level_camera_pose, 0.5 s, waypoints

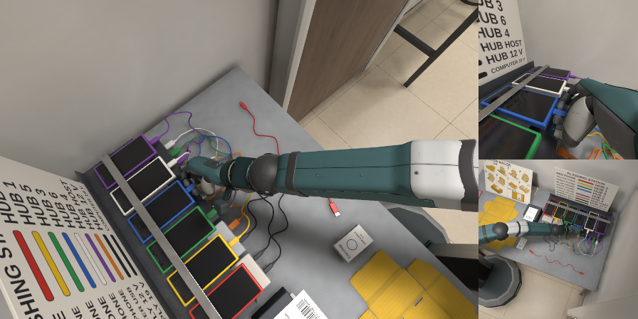R -153 604 119, -50 78 -38, -63 -3 78, 5, tips 14 34 106, 18 61 109, 6 46 62. Base. Camera 719, -5 95 31, 100 5 0
R462651280450578462437497578005t500500500i500500500m500500500 B500500500

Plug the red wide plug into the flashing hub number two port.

R462651280450578462437498578008t502497500i500503499m500499507 B500500499
